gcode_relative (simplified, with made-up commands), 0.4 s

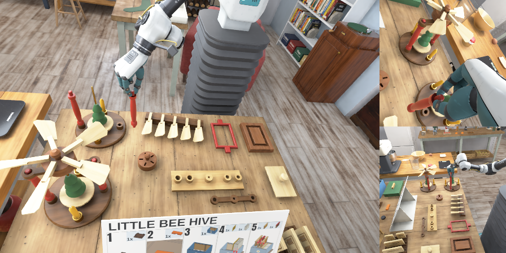R 424 -470 251, 0 0 -100, 63 -78 0, 2, tips 15 33 125, 16 55 126, 7 45 63, -10 43 56, -22 42 51. Base. Camera 976 -423 714, -64 21 -74, 13 98 17

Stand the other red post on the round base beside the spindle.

G91 G1 X-32.3 Y-47.8 Z-14.9 A0.1 B-0.1 C-20.2 S0.0
